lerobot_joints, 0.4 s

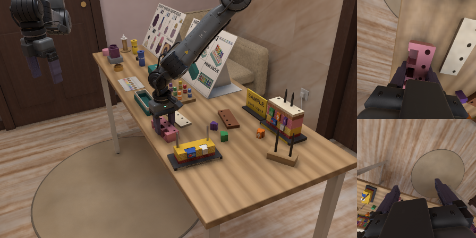R joints 12 -7 -42 100 8 -114 35, 390 43 1110, 0 0 -100, 0 -100 0, 94. L joints -22 52 -43 103 -25 -47 -37, 132 300 843, 0 0 -100, -89 45 0, 50. Torso joints 679. Base. Camera 937 906 1481, -71 -48 -51, -53 84 -5
{"right_j1.pos": 12.4, "right_j2.pos": -6.8, "right_j3.pos": -42.2, "right_j4.pos": 100.1, "right_j5.pos": 8.3, "right_j6.pos": -114.0, "right_j7.pos": 34.9, "right_grip.pos": 100, "left_j1.pos": -21.8, "left_j2.pos": 51.9, "left_j3.pos": -42.7, "left_j4.pos": 102.9, "left_j5.pos": -24.7, "left_j6.pos": -47.0, "left_j7.pos": -36.6, "left_grip.pos": 53, "t1.pos": 679.3, "forward.pos": 0.0, "left.pos": 0.0, "turn_left.pos": 0.0}

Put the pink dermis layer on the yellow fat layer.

{"right_j1.pos": 12.4, "right_j2.pos": -6.8, "right_j3.pos": -42.2, "right_j4.pos": 100.1, "right_j5.pos": 8.3, "right_j6.pos": -114.0, "right_j7.pos": 34.9, "right_grip.pos": 100, "left_j1.pos": -25.3, "left_j2.pos": 55.9, "left_j3.pos": -36.4, "left_j4.pos": 108.8, "left_j5.pos": -30.9, "left_j6.pos": -47.3, "left_j7.pos": -23.8, "left_grip.pos": 40, "t1.pos": 679.4, "forward.pos": 0.2, "left.pos": -0.1, "turn_left.pos": 0.0}
